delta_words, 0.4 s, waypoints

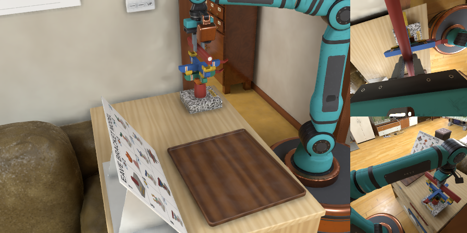R 68 501 1340, 0 100 0, 96 0 27, 22. Camera 764, -3 53 85, 100 6 0

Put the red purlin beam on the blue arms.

R down 14 near 1 tipaway 0 close 8
